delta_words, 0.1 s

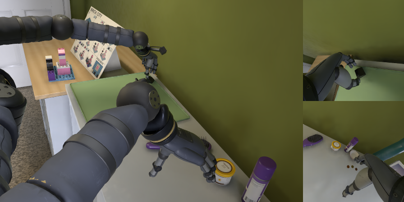R 100 441 391, 0 100 0, 99 0 15, 96, tips 15 -12 123, 21 106 124, 4 106 125, -13 107 122, -28 104 102. L 43 592 1122, 0 100 0, -43 0 -90, 42, tips 14 -19 124, 24 -75 126, 6 -75 125, -10 -40 66, -21 -39 60. Base. Camera 1492, 5 56 83, 100 -9 0

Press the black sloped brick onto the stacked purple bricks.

R right 0 L left 1 tipaway 0 close 1t500500500r500500500l500500500 B500500500
